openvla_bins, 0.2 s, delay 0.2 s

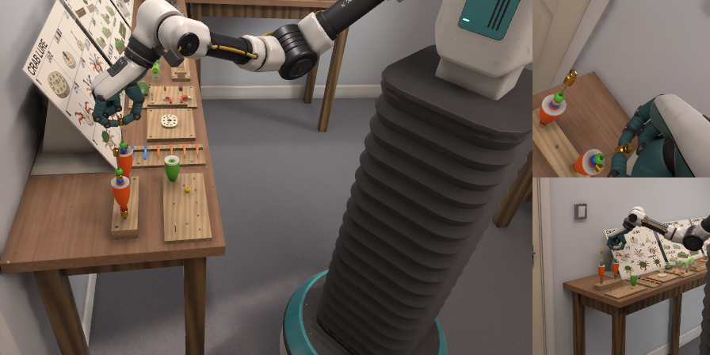R -296 -103 898, -10 78 62, -83 28 -48, 1, tips 18 34 106, 19 56 107, 6 45 63, -10 43 56, -22 41 51. Base. Camera 691, 10 -78 -62

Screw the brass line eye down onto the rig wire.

129 128 128 123 174 165 0 128 128 128 128 128 128 128 128 128 128 128 128 128 128 128 128 128 128
